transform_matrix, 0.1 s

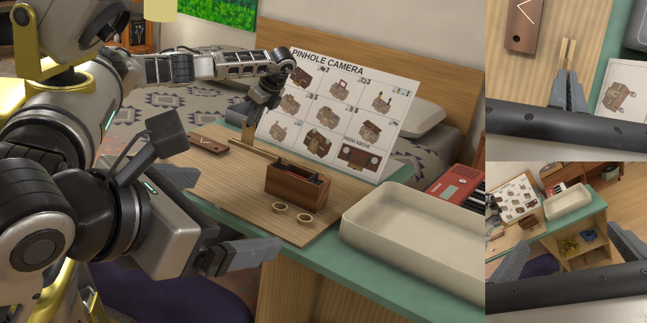R 291 -366 410, 68 66 -33, 65 -74 -15, 110. L 389 642 99, -29 24 -93, 64 77 0, 3. Base. Camera 271 -811 684, 6 89 -44, 100 -3 9
right matrix: 0.347 0.651 0.675 0.291 0.118 -0.744 0.657 -0.366 0.931 -0.148 -0.335 0.410; gripper: 0.110
left matrix: -0.711 0.641 -0.289 0.389 0.593 0.767 0.244 0.642 0.378 0.002 -0.926 0.099; gripper: 0.003
base: 0.000 0.000 0.000

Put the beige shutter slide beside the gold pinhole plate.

left matrix: -0.710 0.643 -0.289 0.389 0.594 0.766 0.244 0.642 0.378 0.002 -0.926 0.106; gripper: 0.000
